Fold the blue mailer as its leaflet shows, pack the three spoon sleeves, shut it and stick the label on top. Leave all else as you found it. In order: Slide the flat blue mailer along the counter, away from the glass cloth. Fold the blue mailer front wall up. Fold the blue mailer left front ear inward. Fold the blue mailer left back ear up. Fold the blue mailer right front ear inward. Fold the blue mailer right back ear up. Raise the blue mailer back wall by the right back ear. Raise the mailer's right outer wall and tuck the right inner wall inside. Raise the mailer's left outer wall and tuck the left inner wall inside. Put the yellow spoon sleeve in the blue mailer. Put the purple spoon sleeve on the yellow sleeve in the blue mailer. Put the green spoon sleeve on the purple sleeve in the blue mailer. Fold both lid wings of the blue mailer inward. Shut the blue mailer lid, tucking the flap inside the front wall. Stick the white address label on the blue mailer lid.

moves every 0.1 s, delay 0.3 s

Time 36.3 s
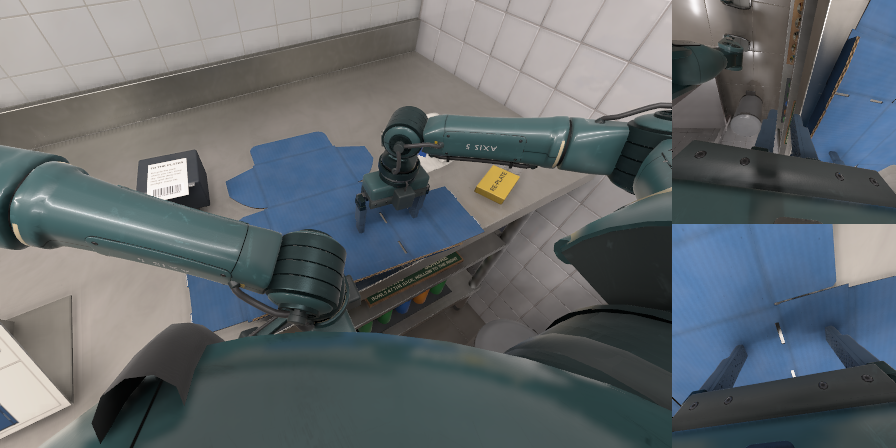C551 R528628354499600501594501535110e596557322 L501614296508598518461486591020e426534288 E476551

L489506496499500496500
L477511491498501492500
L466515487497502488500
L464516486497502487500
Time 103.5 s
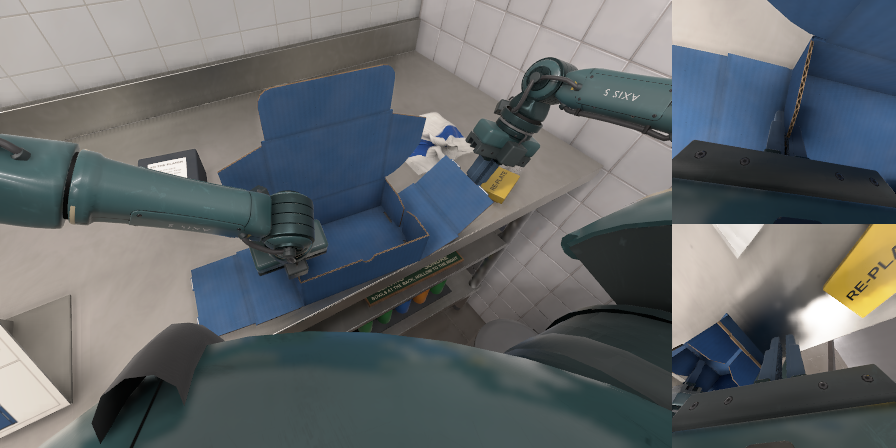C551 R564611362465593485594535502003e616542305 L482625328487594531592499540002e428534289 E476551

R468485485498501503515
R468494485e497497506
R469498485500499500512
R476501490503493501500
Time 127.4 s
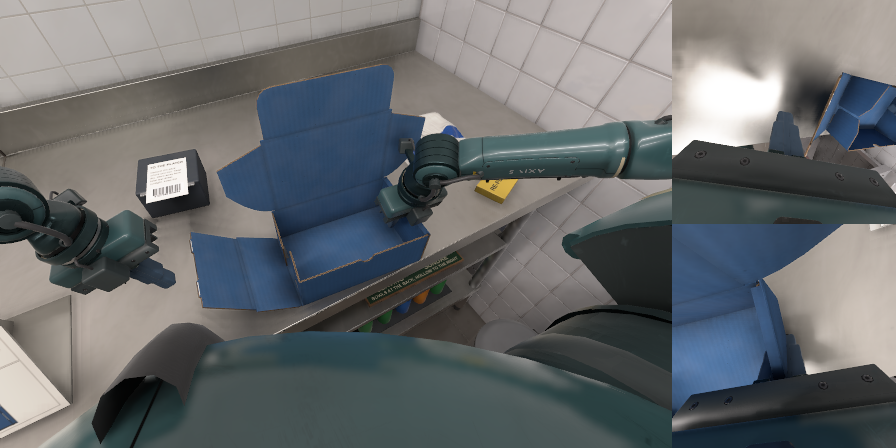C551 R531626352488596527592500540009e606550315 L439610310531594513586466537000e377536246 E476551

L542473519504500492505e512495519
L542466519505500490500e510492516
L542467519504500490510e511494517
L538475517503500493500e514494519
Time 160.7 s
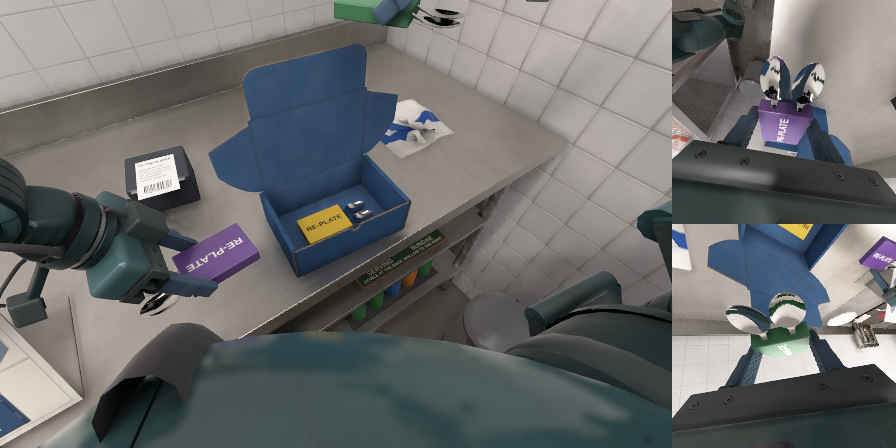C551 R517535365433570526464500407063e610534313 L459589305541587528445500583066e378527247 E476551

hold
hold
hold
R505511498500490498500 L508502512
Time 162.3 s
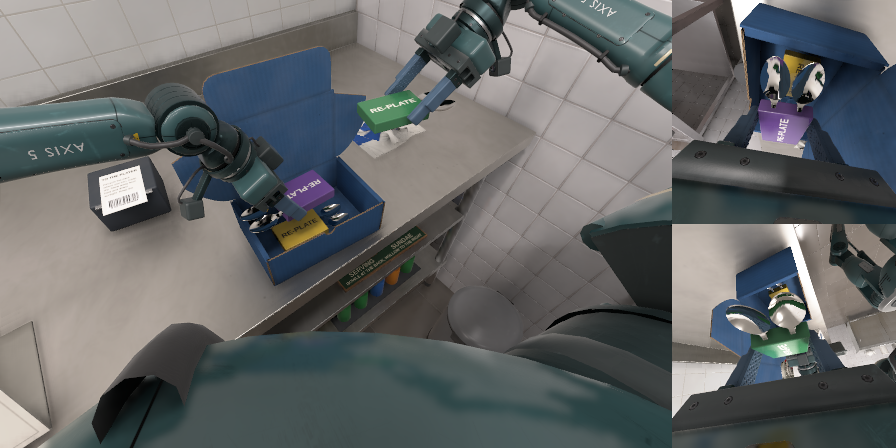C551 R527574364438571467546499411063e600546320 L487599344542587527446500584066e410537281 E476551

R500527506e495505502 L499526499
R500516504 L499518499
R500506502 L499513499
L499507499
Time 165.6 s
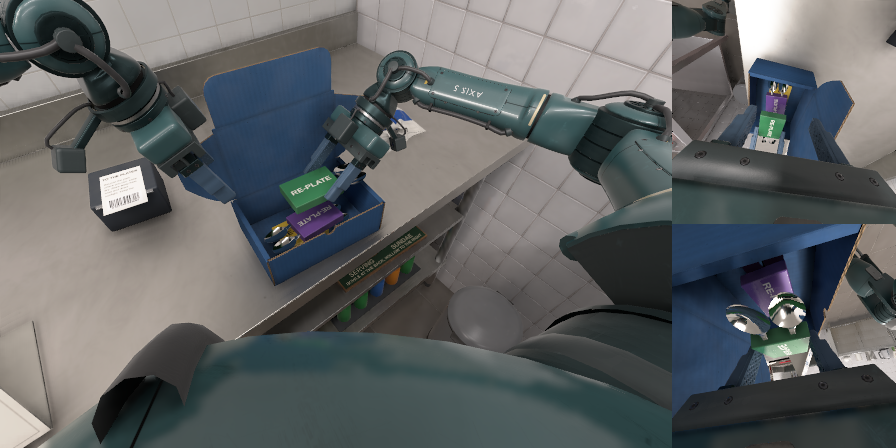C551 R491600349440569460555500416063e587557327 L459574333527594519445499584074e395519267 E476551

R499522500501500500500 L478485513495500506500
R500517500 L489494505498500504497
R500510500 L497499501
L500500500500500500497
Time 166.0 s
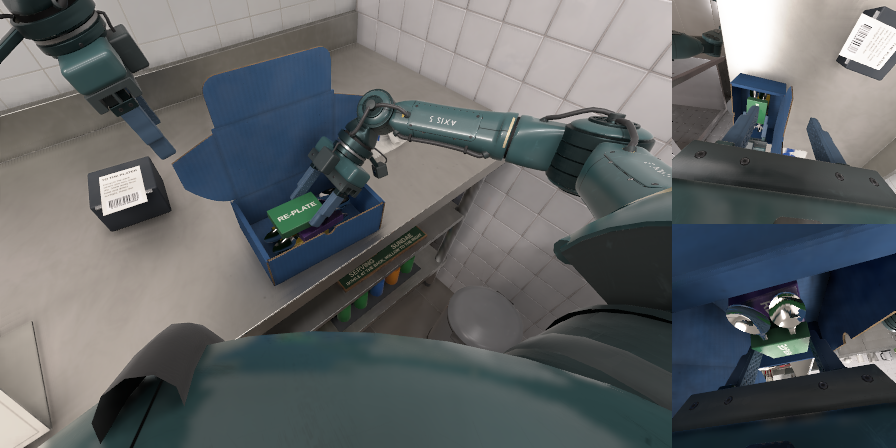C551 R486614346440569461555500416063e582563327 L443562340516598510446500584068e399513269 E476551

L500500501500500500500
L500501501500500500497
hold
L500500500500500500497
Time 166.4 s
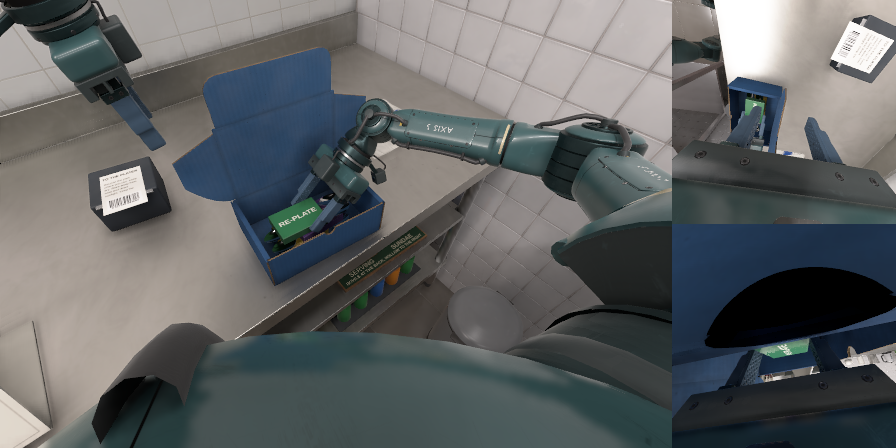C551 R486616347439569461554500416063e581564327 L442562341514598510446500584062e399513269 E476551

hold
L500500500500500500497
hold
L500501501500500500497
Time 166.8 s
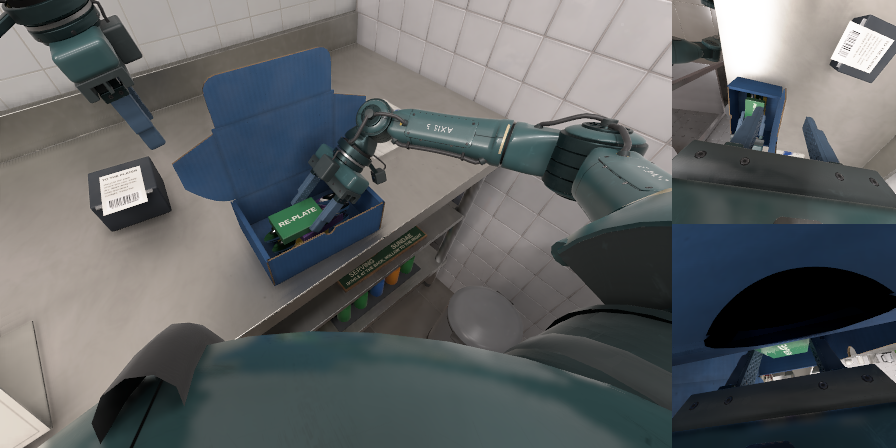C551 R486616347439569461554500416063e581564327 L442562341514599510446500584056e399513269 E476551

hold
L500500501500500500497
L500500500
L500500500500500500497
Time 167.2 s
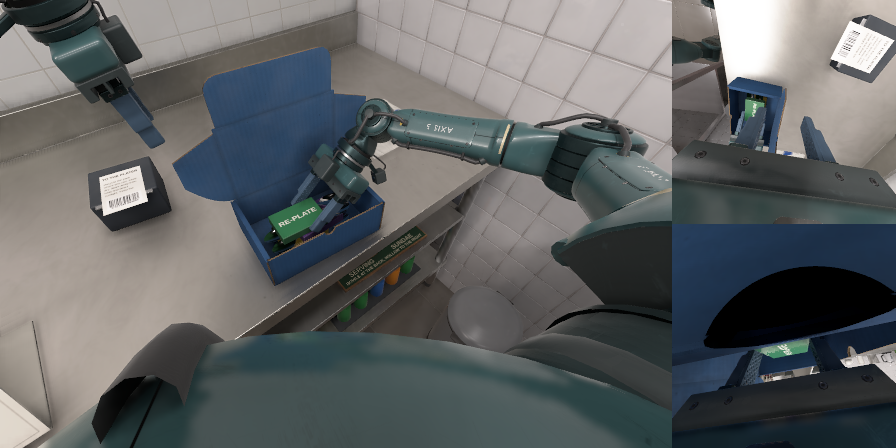C551 R486616347439569461554500416063e581564327 L442562341514599510446499584050e399513269 E476551

hold
R501504500500500500515 L499500501500500500497
R501503500
R501502500500500500518
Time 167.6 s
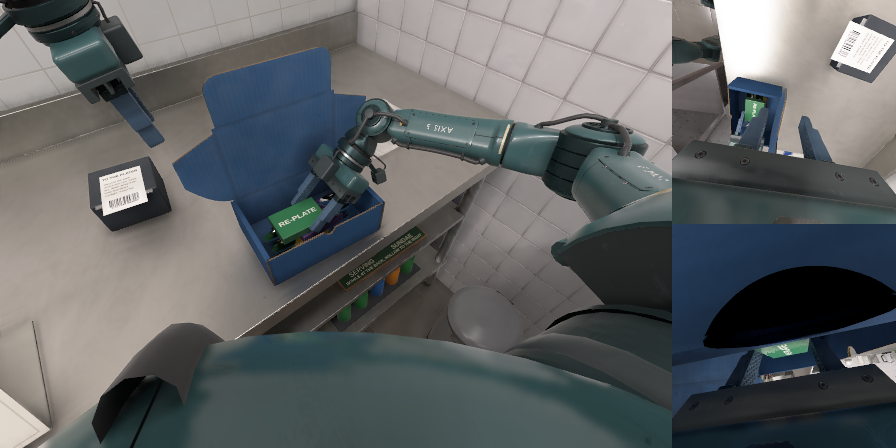C551 R486616347439569461554500416063e581564327 L442562341514598510446499584044e399513269 E476551

R501500500
R501496500
R503485501
R506473504500500500497
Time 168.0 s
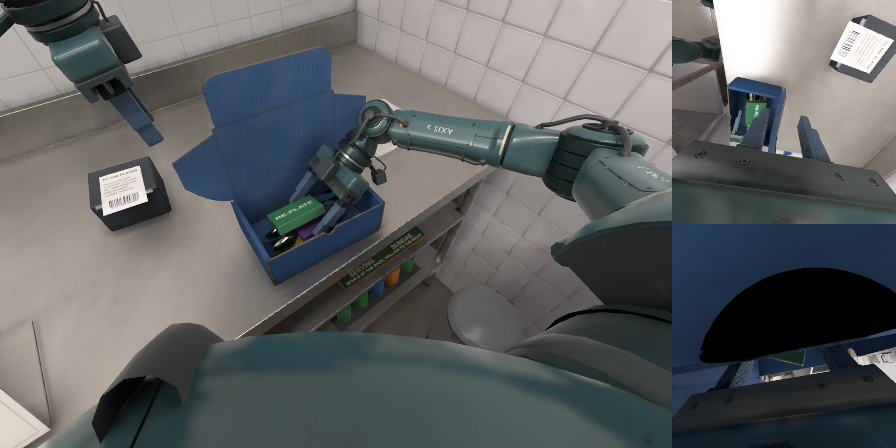C551 R487616346439569461554500416082e582564327 L442562341514598510446499584041e399513269 E476551

R512461508
R519453511
R530453517502500496497
R539459522505500491500
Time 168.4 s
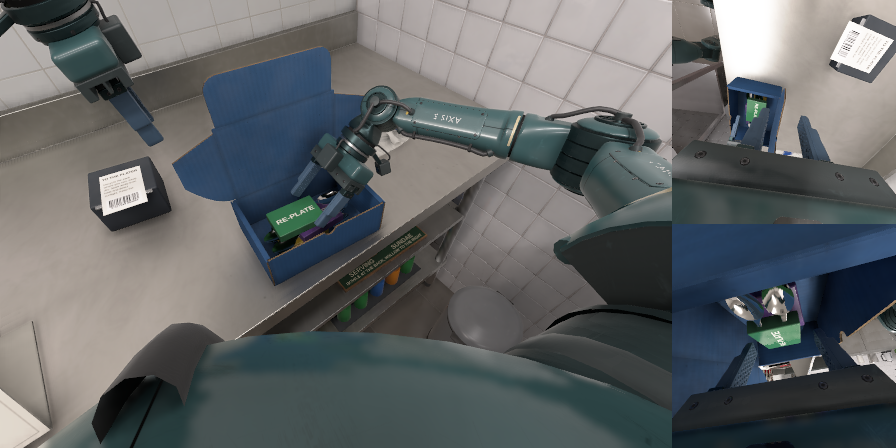C551 R488609347439569461554500416079e583562327 L442562341514598510446499584041e399513269 E476551

R545464526507500488497
R547466528508500488500
R546467530508500488497 L502502501
R543466533508500487500 L504505503
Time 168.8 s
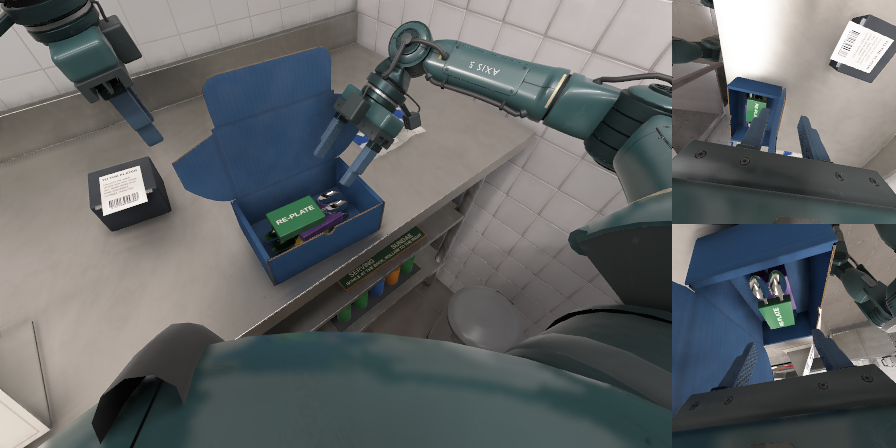C551 R504589357447578466554500416073e591550327 L442562341514598510446499584041e399513269 E476551

R525466539507500487497e482474512 L506507504
R505468545507499488500e463474520 L506508505
R489473544508499488497 L506508505
R483480538508500487500 L506508505
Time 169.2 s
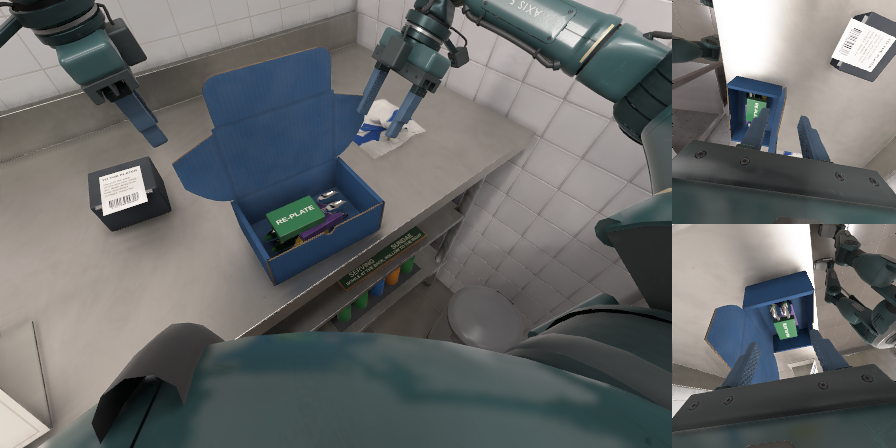C551 R520575371461589475554500416067e589541328 L443563342514598510446499584041e400514270 E476551

R482492524508500487497 L506507504
R482502511508500488500 L505506504
R485509502506500491497 L504504502
R489509498 L502502501
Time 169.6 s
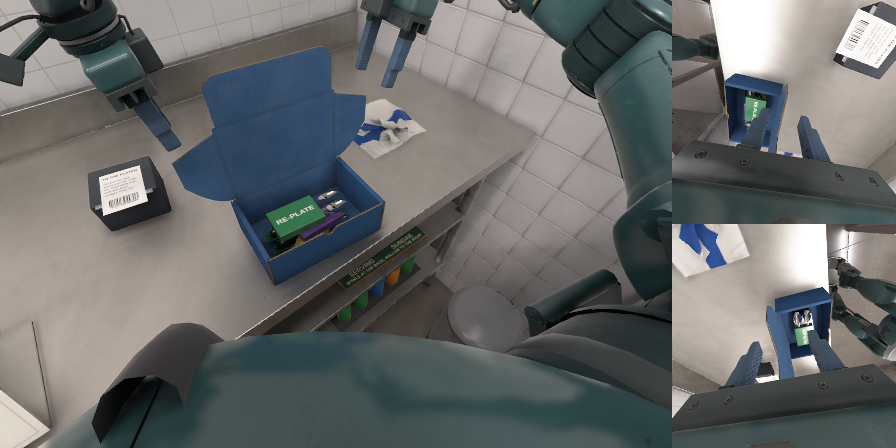C551 R516566386478596485554500416061e571532335 L446567344514599510446500584041e402515272 E476551

R494506497501500499497
hold
R500501499500500500497
hold
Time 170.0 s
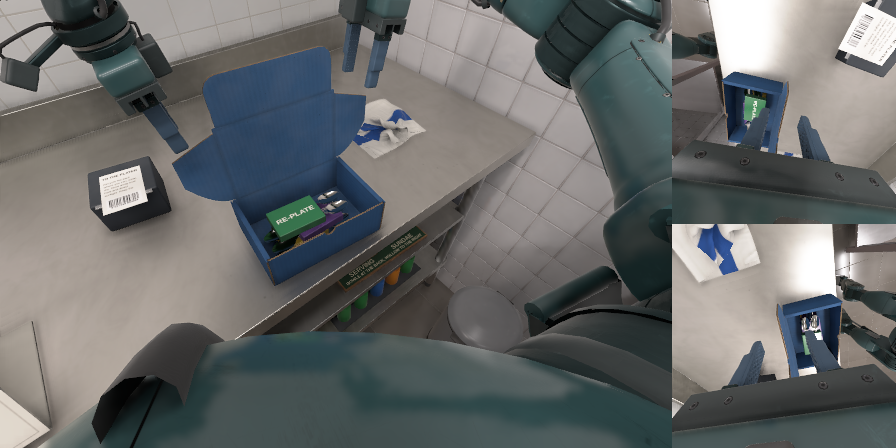C551 R511569386486598490554500416055e568531336 L447568344514598510446499584041e403516273 E476551

R499500500500500500497
hold
R500500500500500500497
hold
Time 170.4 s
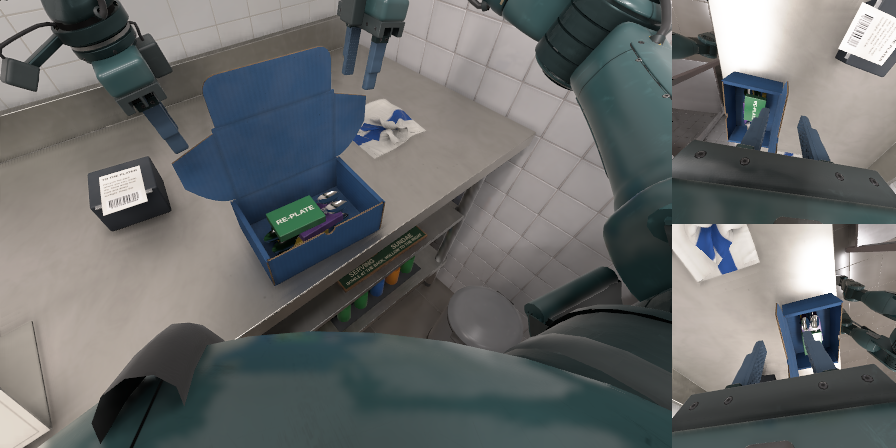C551 R511569386486598490554500416049e568532336 L447568344514598510446499584041e403516273 E476551

R500500500500500500497
hold
R500500500500500500496 L500500500500500500496
R499507500 L501506501
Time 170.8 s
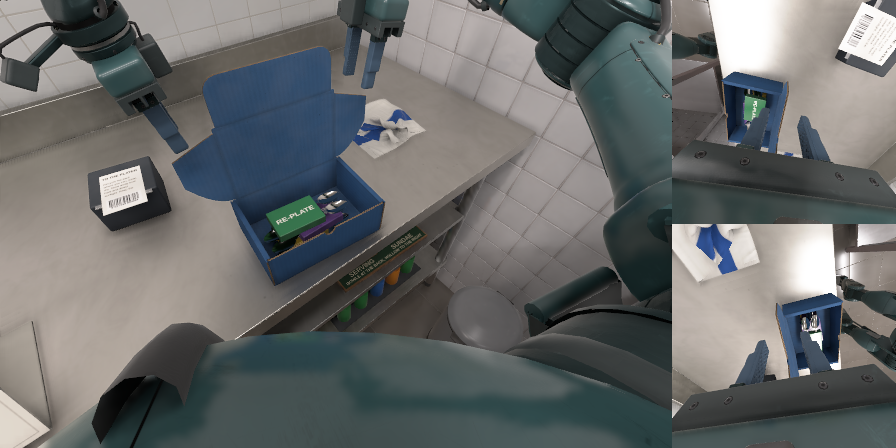C551 R511569386486599490554500416043e568532336 L447568344514598510446499584041e403516273 E476551

R497517500500500500496 L503516502499500500496
R496524500 L504524502
R496525500500500500496 L504525503500500499496
R497519500 L503518502
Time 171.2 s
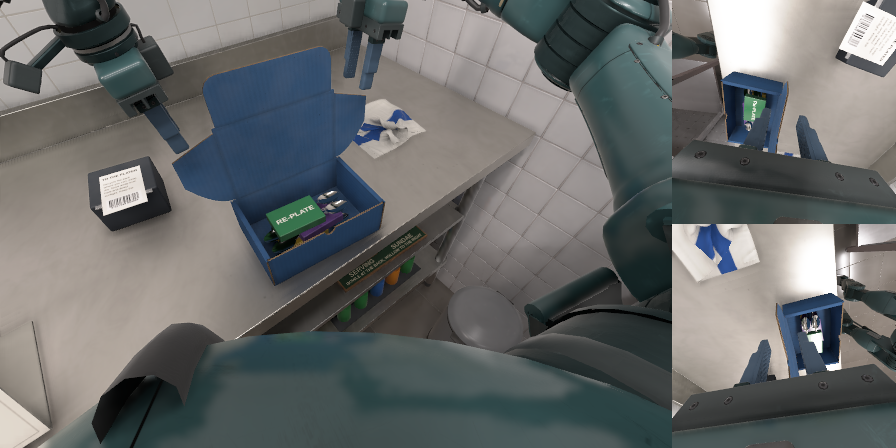C551 R510572386486598490554500416035e568533336 L447570345514599509446500584034e403517274 E476551

R498509499500500500496 L501508500500500500496
hold
R500499500500500500496 L500500500500500500496
hold
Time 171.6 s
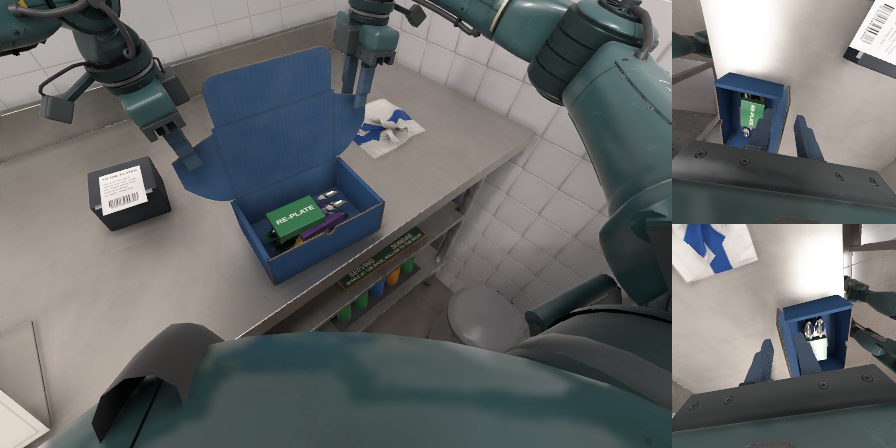C551 R509580386486598490554500416027e568537336 L449578345515598509446500584026e403521275 E476551

R500500500500500500496 L500500500500500500496
R500500500 L500500500
R500500500500500500496 L500500500500500500496
hold
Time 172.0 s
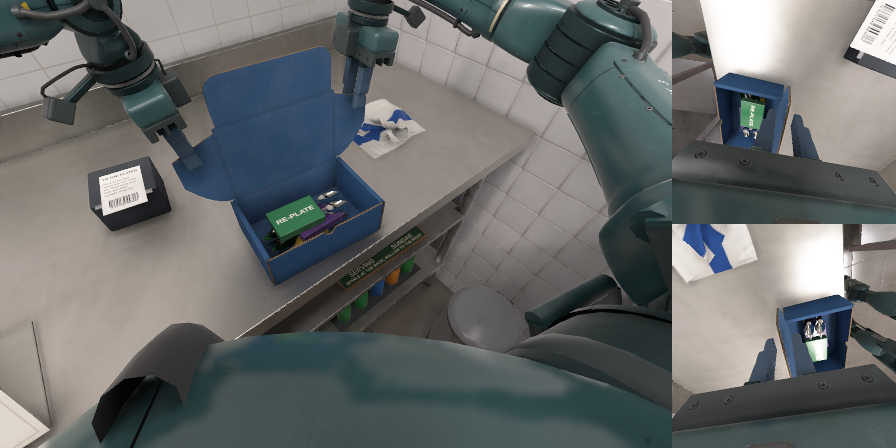C551 R509580386486598490554500416019e568537336 L449578345515598509446500584018e403521275 E476551

R500500500500500500496 L500500500500500500496
hold
R500500500500500500497 L500500500500500500497
hold
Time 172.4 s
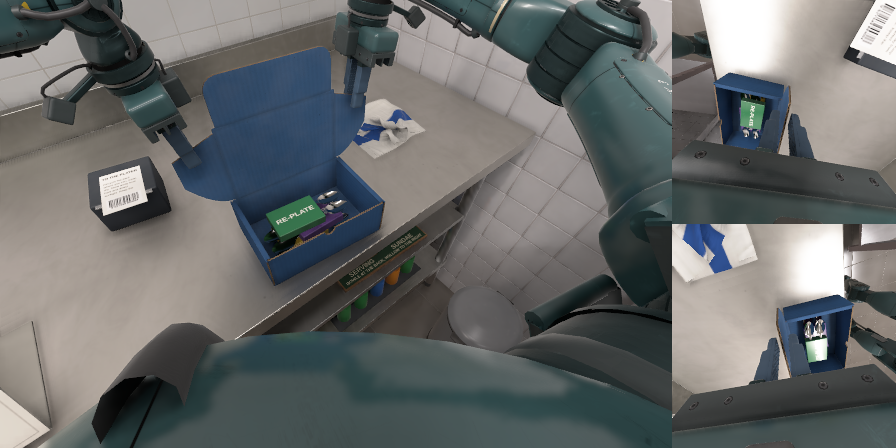C551 R509580386486598490554500416011e568537336 L449578345515598509446500584010e403521275 E476551

R500500500500500500497 L500500500500500500497
hold
hold
R501500498500506500500 L501500498500494500500
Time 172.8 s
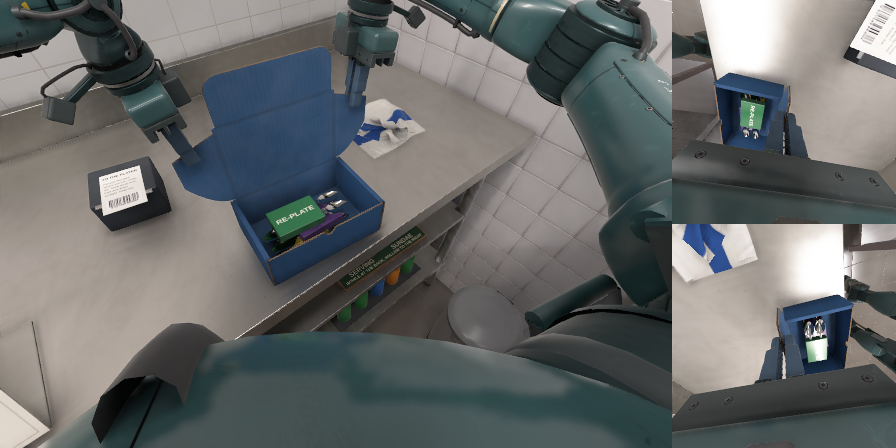C551 R509580386486598490554500416003e568537336 L448578345515598509446500584003e403521275 E476551

R503500495500516500500 L503500495500485500500e499491497
R504500491500527500500 L507500493500474500506
R504500488500535500500 L510500492500465500500
R503500487500540500500 L512500492500460500500
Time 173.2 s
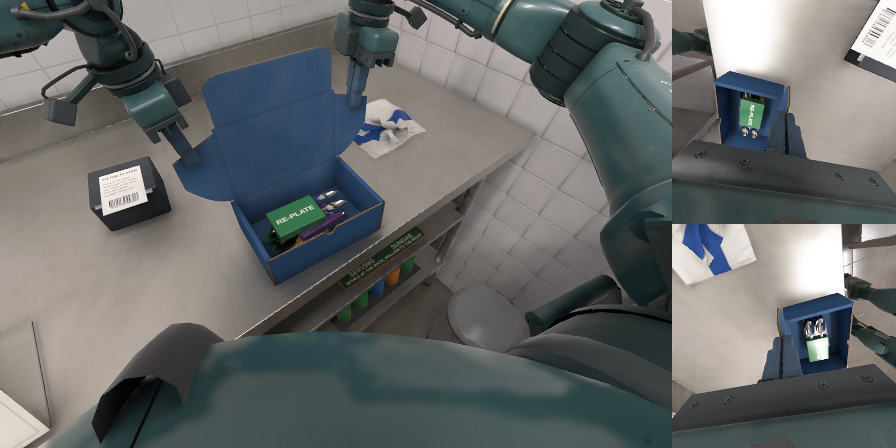C551 R509580385485598491549500413002e569537336 L449578345514598510441501581002e403520275 E476551

R501500486500542500500 L513499494500458500500
R498500485499542499500 L514499496500458500500
R496500485499543499500 L515499498500457500500
R494500486499545499500 L516499500501456501500
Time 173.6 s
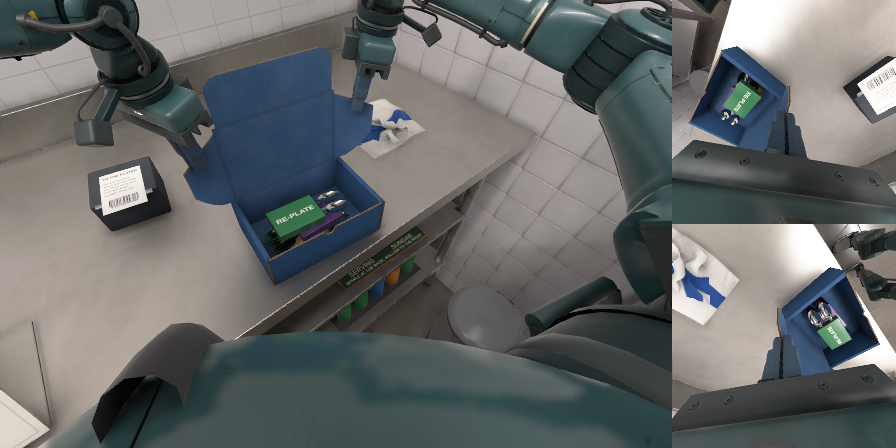C551 R511580380482598500502501400002e577538334 L453578342508599515410501543002e403515273 E476551

R492500487500545500500 L517499503501456501500e528487511
R491500489500542499500 L515499505501458500500e529488511
R490500490499538500500 L512499506501462500500
R494502491502527502500 L510501502504473502500
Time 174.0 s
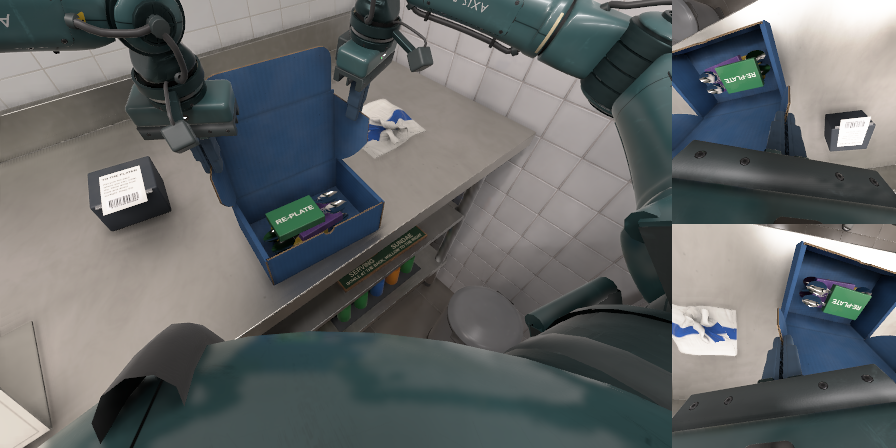C551 R508580374486598511437500422002e582538332 L460578341496599516403500475002e414508277 E476551

R501505490507514505500 L509504495509486505500
R507508487512505508500 L510506489514495508500
R511511485516502510500 L511508485517499511500
R511513485518501511500 L511510485518500512500
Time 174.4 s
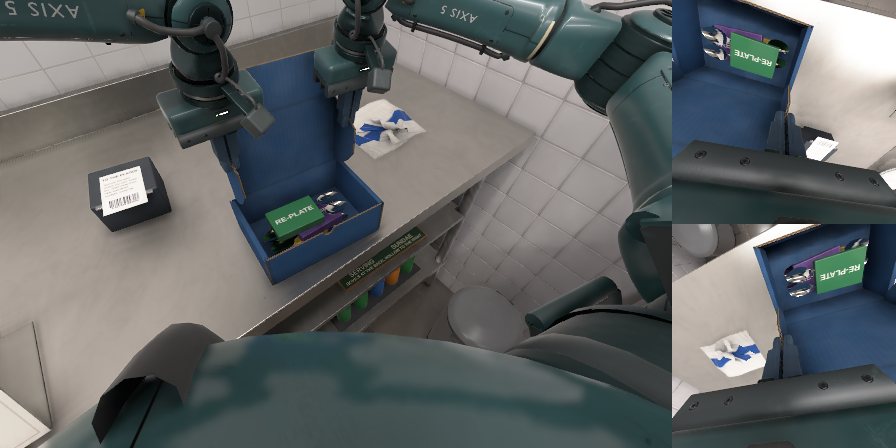C551 R506581369488597521412500452002e583538332 L465579341487598518420500439002e422505279 E476551

R511515486518500511500 L510512485519500512500
R509516488517500510500 L509513487517500511500
R508516490515500508500 L508513488515500510500
R506512493510500506500 L506509492511499507500e522502505
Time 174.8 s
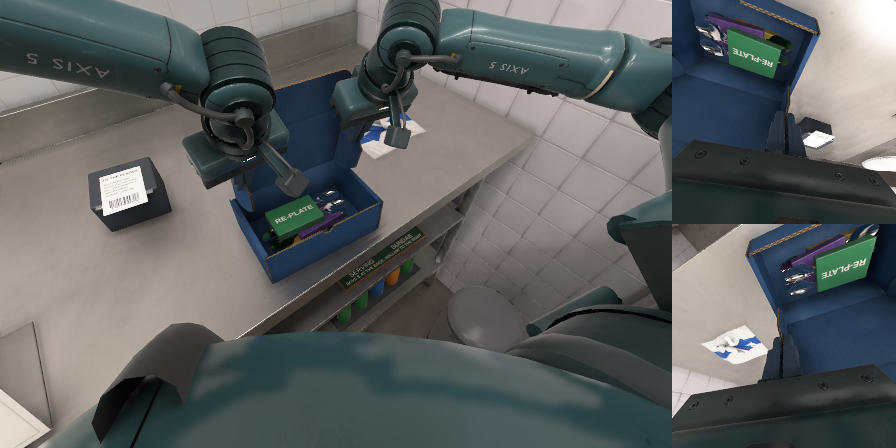C551 R510585363473586544412496453002e598542323 L469584335472587541420503439002e430497278 E476551

R503506497505500502500
hold
L499499500500500500500
L500499500500500500518
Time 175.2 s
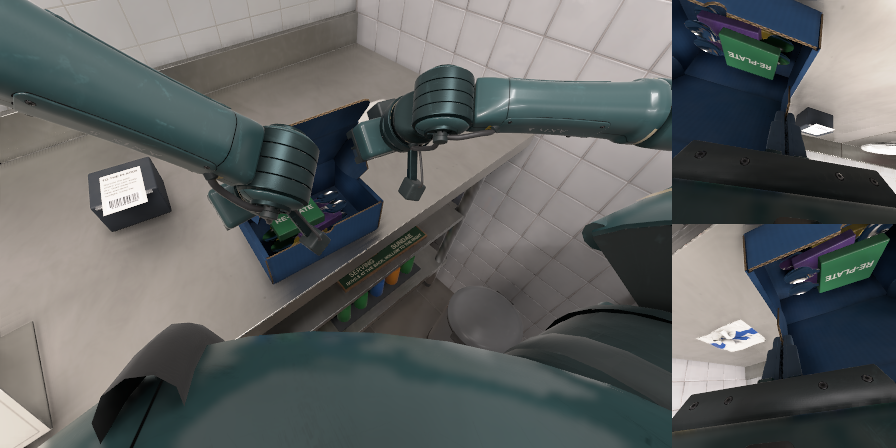C551 R512589360464575556413494452002e605544317 L471588332463576554420504440002e439496279 E476551

hold
hold
hold
L500500500500500500512
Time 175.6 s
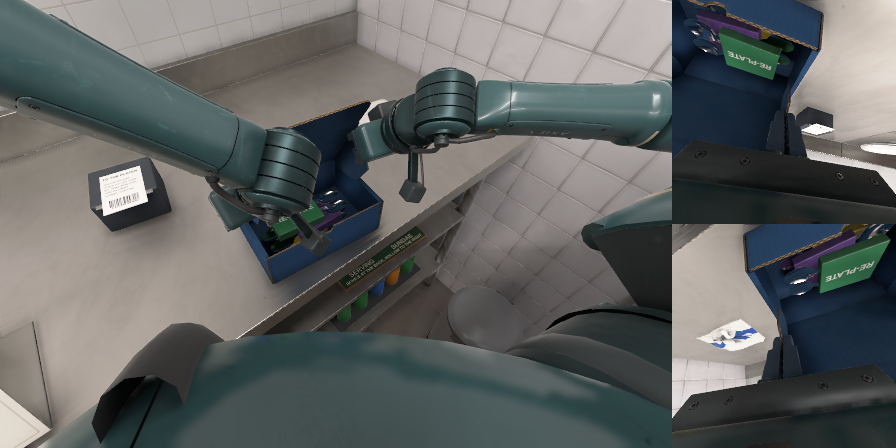C551 R512589360465575556413495452002e606544316 L471588332463576554420504440012e439497279 E476551

L503494496e495501500
L507485489500500500512e491500498
L504485485e490497496
L494492487500500500510
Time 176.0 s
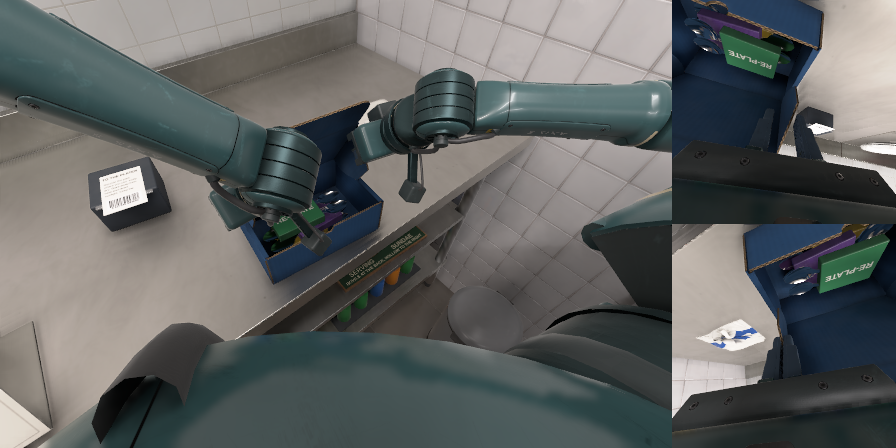C551 R512589360465575556413495452002e606544316 L471587331463576554420504440032e438497279 E476551

L487498490499510502500
L485501491496526505511
L487502493495537507500
L490503497497540508512e465492480
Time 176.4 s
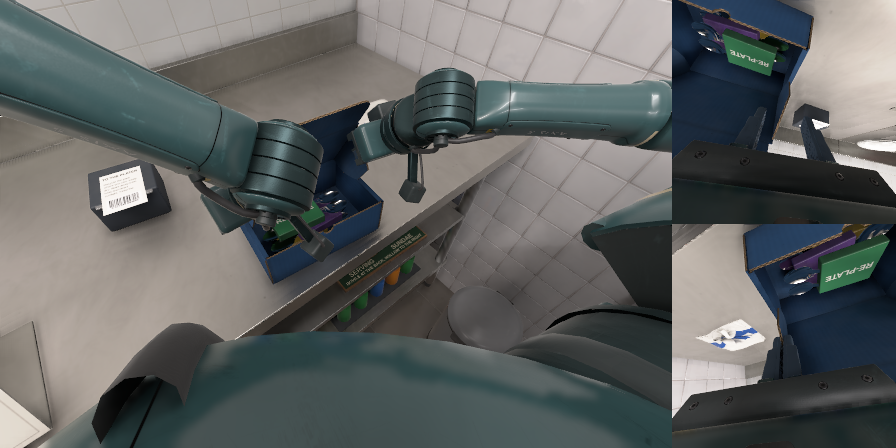C551 R512589360465575556413495452002e606544316 L471582326464576555420504441051e435495278 E476551

L494504501500541509500e469495482
L496504504502541510512e469501484
R500502501 L497504506504540511500e458517487
L497505507507539511511e448533487
